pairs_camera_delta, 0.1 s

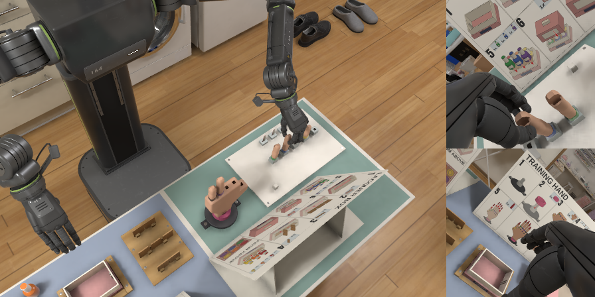R -343 168 865, -4 53 85, 62 68 -39, 81, tips 13 -10 103, 18 89 104, 3 90 105, -11 90 102, -24 88 86. L 196 -33 1196, -4 53 85, -62 -67 40, 15, tips 13 -24 105, 21 -52 105, 5 -52 106, -8 -34 55, -18 -33 50. Base. Camera 1880, 4 -53 -85

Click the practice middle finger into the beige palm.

R: position x=+0 y=+0 z=+0 rotation rx=+0.1 ry=+0.0 rz=+0.0 | L: position x=+0 y=+0 z=+0 grip=-15 thumb thumb_x=+2 thumb_y=-13 thumb_z=-3 index index_x=-1 index_y=+3 index_z=+0 middle middle_x=+0 middle_y=+7 middle_z=-2 ring ring_x=+0 ring_y=+0 ring_z=+0 little little_x=+0 little_y=+0 little_z=-1 | base forward=+0 left=+0 turn_left=+0.0
